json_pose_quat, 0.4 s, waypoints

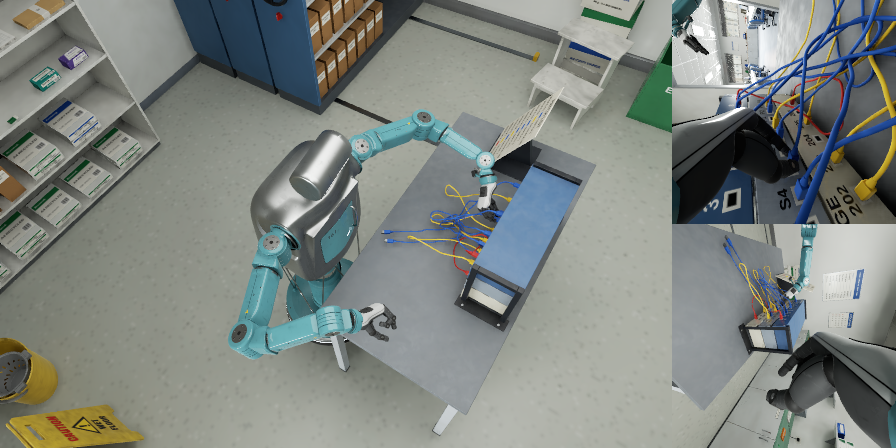R 514 -270 1190, 65 0 -76, 1 100 1, 14, tips 15 26 124, 15 68 126, 6 44 74. L 578 412 937, 68 -3 -73, 0 100 -4, 3, tips 16 -35 124, 16 -59 125, 7 -45 63. Base. Camera 734 -658 2526, -36 39 -85, 82 57 -9
{"right": {"position": [0.514, -0.270, 1.190], "rotation": [0.348, 0.005, 0.937, 0.003], "gripper": 0.014, "thumb": [0.015, 0.026, 0.124], "index": [0.015, 0.068, 0.126], "middle": [0.006, 0.044, 0.074]}, "left": {"position": [0.578, 0.412, 0.937], "rotation": [0.367, -0.007, 0.930, -0.019], "gripper": 0.003, "thumb": [0.016, -0.035, 0.124], "index": [0.016, -0.059, 0.125], "middle": [0.007, -0.045, 0.063]}, "base": [0.000, 0.000, 0.000]}

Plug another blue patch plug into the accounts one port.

{"right": {"position": [0.515, -0.270, 1.190], "rotation": [0.348, 0.005, 0.938, 0.003], "thumb": [0.016, 0.027, 0.124], "index": [0.015, 0.067, 0.125]}, "left": {"position": [0.585, 0.413, 0.937], "rotation": [0.368, -0.008, 0.930, -0.018], "gripper": 0.000, "thumb": [0.018, -0.060, 0.114], "index": [0.021, -0.034, 0.114], "middle": [0.007, -0.046, 0.062]}, "base": [0.000, 0.000, -0.001]}
